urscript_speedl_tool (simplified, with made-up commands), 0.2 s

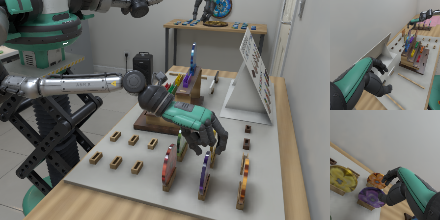R 102 362 507, 35 93 -12, 88 -37 -29, 32, tips 15 23 125, 24 70 125, 7 70 126, -10 41 66, -21 39 60. L 158 186 1272, -31 92 -23, -60 0 80, 40, tips 15 -19 125, 23 -74 125, 6 -74 125, -10 -40 66, -22 -39 59. Base. Camera 501, 0 46 89, 100 -1 0

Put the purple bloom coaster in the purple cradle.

right: speedl(in_tool([-0.007, -0.031, 0.071, 0.00, 0.01, -0.04]), a=5)
right: rq_move(194)
right: set_thumb([0.000, 0.033, 0.000])
right: set_index([0.000, -0.018, 0.000])
right: set_middle([0.000, -0.030, 0.000])
right: set_ring([0.000, 0.000, 0.000])
right: set_little([0.000, 0.000, 0.000])
left: speedl(in_tool([0.000, 0.000, 0.000, 0.00, 0.00, 0.00]), a=5)
left: rq_move(148)
left: set_thumb([0.000, 0.000, 0.000])
left: set_index([0.000, 0.000, 0.000])
left: set_middle([0.000, 0.000, 0.000])
left: set_ring([0.000, 0.000, 0.000])
left: set_little([0.000, 0.000, 0.000])
set_base([0.000, 0.000, 0.00])
